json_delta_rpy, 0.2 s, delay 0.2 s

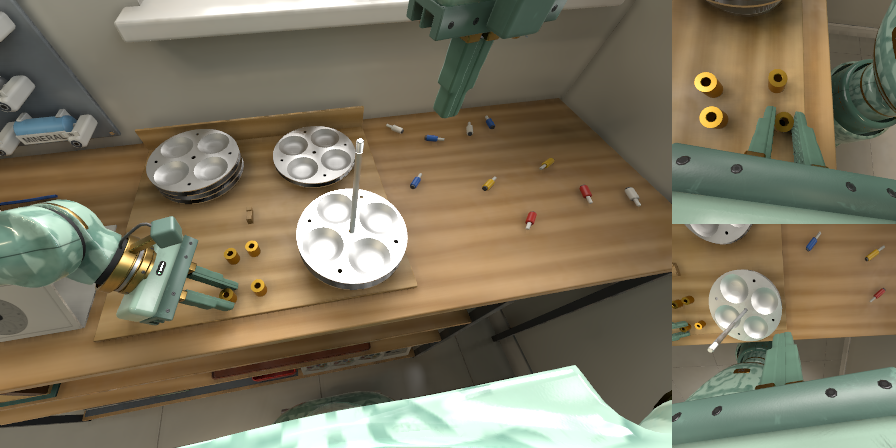R 416 -170 272, 0 0 -100, 17 -99 0, 0. L 344 131 30, -11 -61 -79, -98 18 0, 20. Base. Camera 179 -12 439, 54 -9 -84, -17 -99 0

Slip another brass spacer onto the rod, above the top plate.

{"left": {"position": {"x": 0.2, "y": -0.9, "z": 10.6}, "rotation": {"roll": 0.0, "pitch": 0.1, "yaw": 0.2}, "grip": 0.09}}
